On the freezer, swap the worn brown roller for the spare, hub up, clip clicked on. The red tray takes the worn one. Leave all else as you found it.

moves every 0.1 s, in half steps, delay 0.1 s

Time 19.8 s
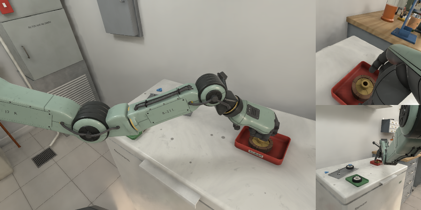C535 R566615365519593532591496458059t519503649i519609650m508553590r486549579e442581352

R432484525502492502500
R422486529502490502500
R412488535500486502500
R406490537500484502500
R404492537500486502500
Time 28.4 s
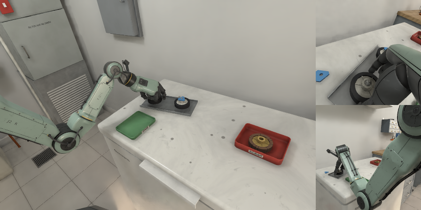C535 R478625448509593536598499478054t519506649i519606650m508552583r486549574e389620380

R502466514496496502500t500506497i500492493
R506476536490492500500t501509490i501490488
R510488556484488502500t502511483i502491484
R513498568478484502500t502509483i502492487
R513504570476482502500t501504490i501497493
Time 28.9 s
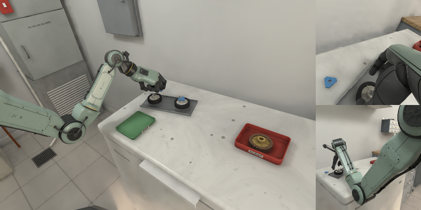C535 R479617455506595530599499484036t521518640i520593638m508553589r486548579e395613389

R511510568476480502500t501504496i500501501
R510516566476480500500t501505498i500500502m500500499r500500499
R510528562478482500500t500500499i500499499m500500501r500500501
R510536554480486500500t499498502i500500499
R506536534488490500500t500501500i501497497m500500499r500500499
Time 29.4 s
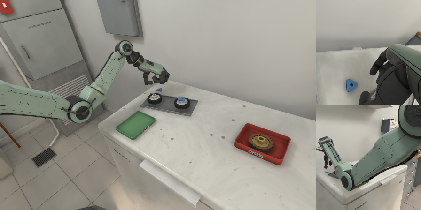C535 R483623474500600505600500504027t522525629i522589632m508553589r486548580e402598406

R502530516494494500500t500505498i501495497m500499496r500500496
R500518502t501507497i501493497
R500506500t500499500i500501501m500500502r500500502
Rr500500503
hold
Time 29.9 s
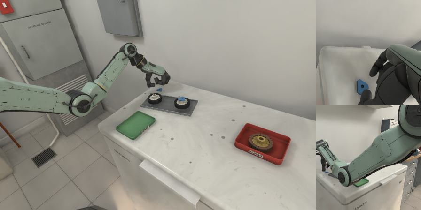C535 R483628477500600500600500507022t522527628i523585630m508552588r486548578e402597407

R500502500
R500510498
R498520498
R500524500
R500522502t500502500i500498500
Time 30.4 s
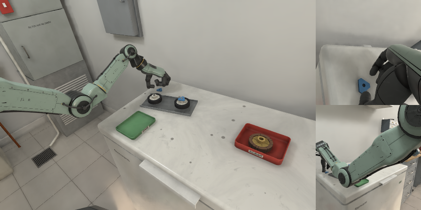C535 R483631477500600500600500507026t522525629i522588631m508553590r486548580e402598406

R500518500t500505500i500495500
R500514500i500495500
R500508500t500504500i500495500
Ri500495500
Rt500502500i500495500
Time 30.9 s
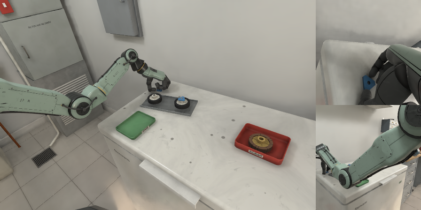C535 R483635477500600500600500507018t522530629i523582631m508553590r486548580e401599406

Rt500502500i501495500
Rt500503500i501495500
Rt501500500i500499500
Rt500501499i500498499m500500499r500500499
Rt500502498i500497498m500500496r500501497
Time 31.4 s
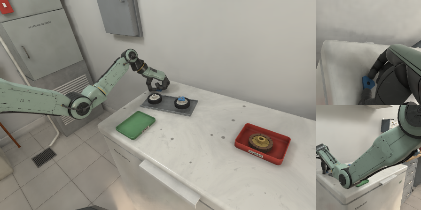C535 R483635477500600500600500507014t522532629i524577631m508553590r486548580e401599406

R500498500r500500496
R500482498t500504498i501495498m500500496
R498460492t500505499i501494498m500500496r500500497
R494442470502500500500i501493498m500500496r500500497
R490436446504498502500t500505498i501493497m500500496r500500497
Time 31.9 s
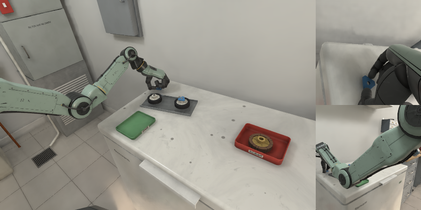C535 R483629476500600500600500507013t522532629i523578631m508553584r486549575e401600405

R485446424506498502500i501493497m500500496r500501497
R485460410506500502500m500500496r500501497
R483478408504500504500
R483492416m500501497r500501497
R490508442500500504500
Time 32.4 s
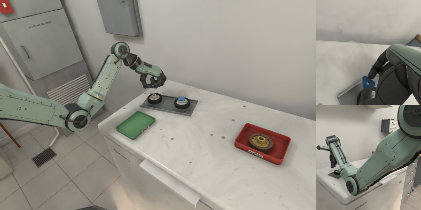C535 R479618454499600506600500508013t522532630i523577631m508553578r486550570e399610392

R496518470
R498514488t500506497r500501499
hold
hold
R500504500
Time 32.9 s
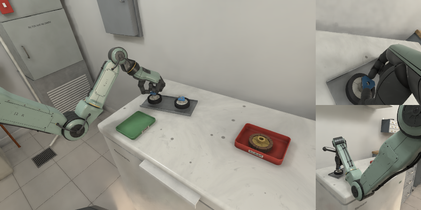C535 R478620448498600506600502508014t522532629i523577631m508554576r486551568e398612389

R502508500
R502510500
R500508500
R498506500
hold
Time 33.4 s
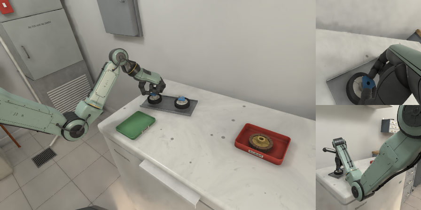C535 R478622448497600506600502508014t522533629i523577631m508554576r486551568e397612388

R500500500
hold
R500500500t500507497i501492497
R500506500t501508496i502490496
R498514500
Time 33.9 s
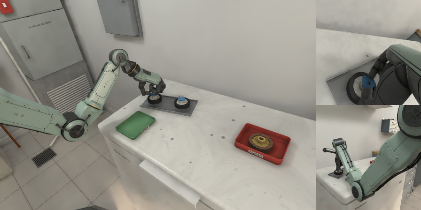C535 R478622448498600506600502508014t522533629i523578631m508554576r486551568e397613388

R498514500
R496516500
R496520500
R496522500
R496522500
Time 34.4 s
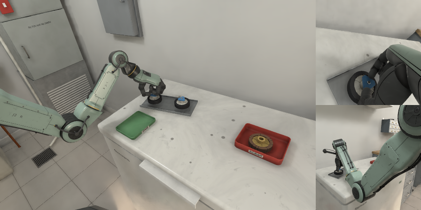C535 R478624447498600506600501508014t523533629i524578631m508554576r486551568e396613388

hold
hold
R498512500
R500504500
R500498500
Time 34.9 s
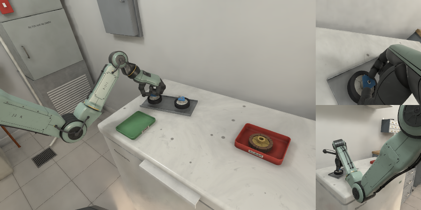C535 R478624447498600506600501508014t523533628i524578631m508554576r486551568e396613388

R500494500
R500494500
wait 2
R500496500t500504498i501495498
R500498500t500500499i500500499
Rt500499500i500501500
R500496500
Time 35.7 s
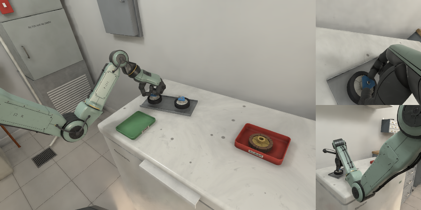C535 R478624447498600506600502508014t523533629i524578631m508554576r486551568e397613388

R500484500t500498500i500502500
R498466500502500498500t500496500i499505500m500499505r500498504
R494444496508500490500t500494500i499508500m500498508r500497507
R488430488514500484500t499493501i498508499m500498509r500497508
R476430478520500480500t499496499i499505499m500500507r500499507
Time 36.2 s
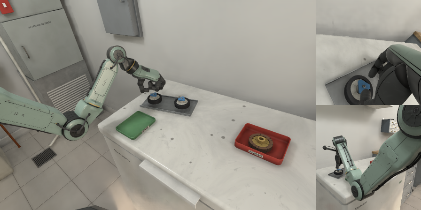C535 R478616447501600509600498508020t523528629i523583631m508552581r486549571e398612389

R466436470522500476500m500501505r500500505
R458448462522498476500t500500499
R452460456520498478500m500500502
R456472460514500484500m500500501r500500501
R468480472510500490500
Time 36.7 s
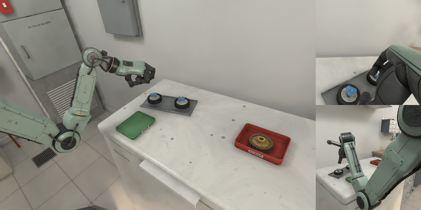C535 R469599439522593528597475506027t522524628i522588630m508552589r486548579e388621379

R484490488
R496498496
hold
hold
hold
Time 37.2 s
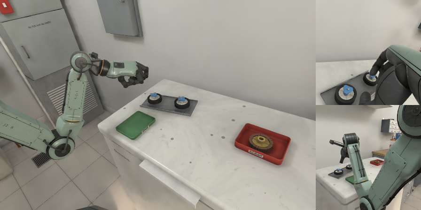C535 R465596435526591532595470505027t522524628i522588630m508552589r486548580e384623376

hold
hold
hold
hold
hold
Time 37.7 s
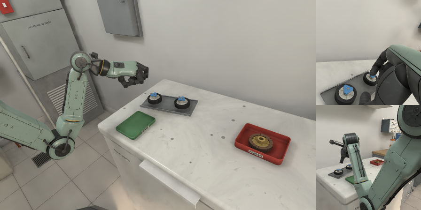C535 R465596435526591532595471505027t522524628i522588630m508552589r486548580e384623376

hold
hold
hold
hold
hold
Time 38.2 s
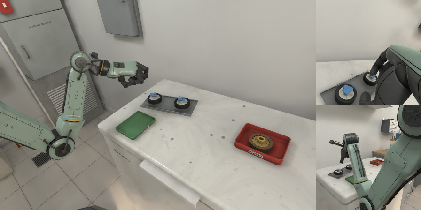C535 R465596435526591532595471505027t522524628i522588630m508552589r486548580e384623376

done
